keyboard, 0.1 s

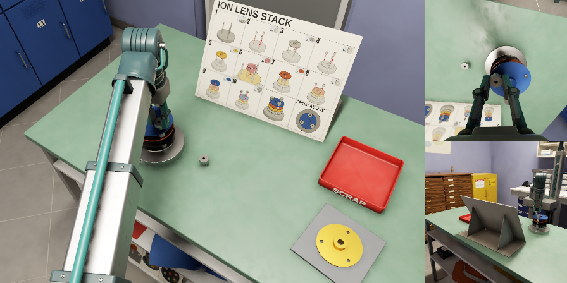R -155 696 623, 0 100 0, -93 0 37, 25. Camera 845, -2 78 62, 100 3 0

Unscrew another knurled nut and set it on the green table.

> r11 e1 x24
